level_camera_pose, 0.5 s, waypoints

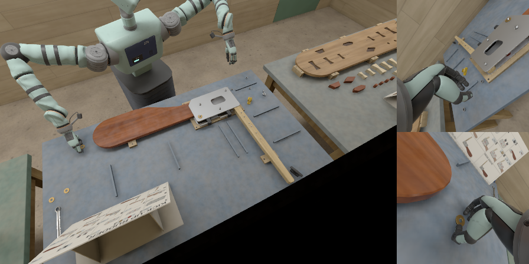R -624 848 427, -1 100 0, 41 0 -91, 16, tips 14 20 90, 14 60 90, 5 37 62. L 161 694 888, 0 100 0, -47 1 88, 12, tips 13 -27 104, 18 -52 105, 3 -51 105. Base. Camera 845, -2 85 52, 100 3 0
R344712357499600500541500409016t500500500i500500500m500500500 L540673472500600500453501588012t500500500i500500500m500500500 B500500500

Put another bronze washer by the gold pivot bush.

R344712357500600500542500409008t501505500i500494501m500500499 L540673472500600500453501588013
